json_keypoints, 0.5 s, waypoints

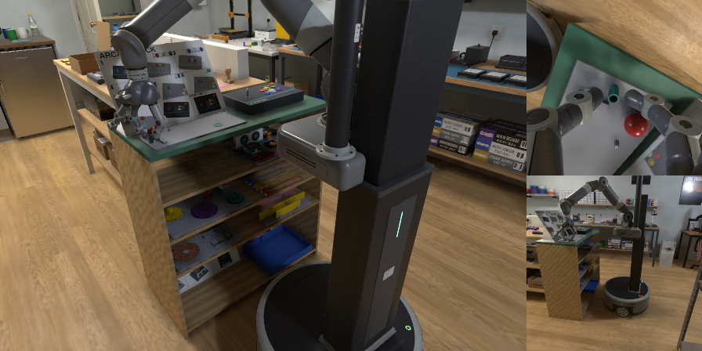R 512 407 922, 0 -1 -100, 87 49 -1, 25, tips 0 -25 176, 30 125 157, 0 23 178, -30 124 157. Base. Camera -544 697 1335, 72 -50 -49, -58 -82 -2
{"arm": {"points": [512.6, 407.8, 1041.9, 492.8, 395.7, 922.1, 531.7, 417.7, 921.8], "thumb": [0.0, -25.3, 175.8], "index": [30.3, 124.8, 156.7], "middle": [0.0, 22.8, 178.1], "ring": [-30.3, 124.3, 157.2]}, "base": [0.0, 0.0, 0.000]}

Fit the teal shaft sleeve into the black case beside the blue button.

{"arm": {"points": [512.4, 406.8, 1036.8, 495.2, 396.2, 916.8, 529.4, 415.6, 916.7], "thumb": [0.0, -20.3, 175.8], "index": [30.3, 124.8, 157.0], "middle": [0.0, 17.8, 178.1], "ring": [-30.3, 124.9, 157.1]}, "base": [0.1, 0.0, 0.000]}
